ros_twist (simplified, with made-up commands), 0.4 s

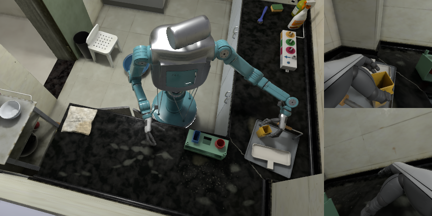R 492 -174 135, 58 66 -47, 81 -55 23, 96, tips 15 -12 123, 21 106 124, 4 106 125. L 493 536 116, 11 -71 -69, -99 -15 0, 69, tips 15 -5 125, 21 -88 125, 4 -88 125. Base. Camera 884 -172 1449, -41 2 -91, 8 100 -1

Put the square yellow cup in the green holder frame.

right_twist: {linear: {x: 0.000, y: 0.000, z: 0.000}, angular: {x: 0.00, y: 0.00, z: 0.00}}
right_gripper: {position: 0.096}
right_thumb: {thumb_x: 0.000, thumb_y: 0.000, thumb_z: 0.000}
right_index: {index_x: 0.000, index_y: 0.000, index_z: 0.000}
right_middle: {middle_x: 0.000, middle_y: 0.000, middle_z: 0.000}
left_twist: {linear: {x: 0.000, y: -0.003, z: -0.011}, angular: {x: 0.00, y: 0.00, z: 0.00}}
left_gripper: {position: 0.067}
left_thumb: {thumb_x: 0.000, thumb_y: -0.005, thumb_z: 0.000}
left_index: {index_x: 0.000, index_y: 0.008, index_z: 0.000}
left_middle: {middle_x: 0.000, middle_y: 0.005, middle_z: 0.000}
cmd_vel: {linear: {x: 0.000, y: 0.000}, angular: {z: 0.000}}
